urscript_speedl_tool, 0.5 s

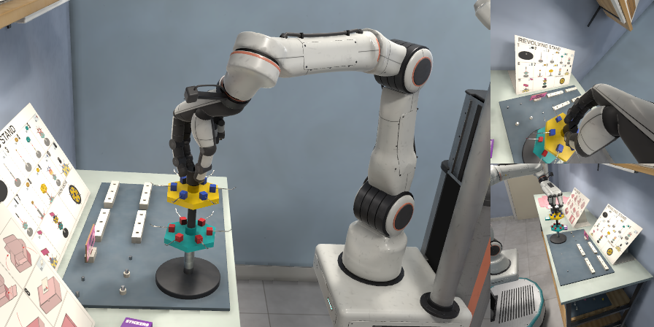R -68 443 964, -3 100 1, -59 -2 81, 18, tips 17 46 175, 34 81 177, 9 91 178, -14 61 79, -31 60 72. Base. Camera 721, 4 40 92, 100 -9 0

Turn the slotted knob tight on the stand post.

speedl(in_tool([0.002, 0.001, 0.001, -0.01, 0.00, 0.34]), a=5)
rq_move(249)
set_thumb([0.005, 0.002, 0.001])
set_index([0.000, 0.000, 0.000])
set_middle([0.000, 0.000, 0.000])
set_ring([0.000, 0.000, 0.000])
set_little([0.000, 0.000, 0.000])
set_base([0.000, 0.000, 0.000])
